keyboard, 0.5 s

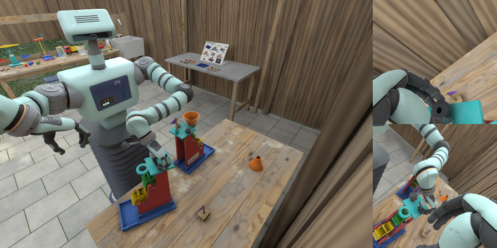R -306 306 331, -8 100 5, 75 3 66, 34, tips 13 16 104, 20 63 105, 6 62 105. L -122 558 477, -1 100 -1, -87 0 49, 22, tips 13 -21 105, 20 -55 106, 5 -55 104. Base. Camera 867, -2 59 81, 100 3 0

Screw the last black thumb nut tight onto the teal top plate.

R> d1 L> e59 l1 x15
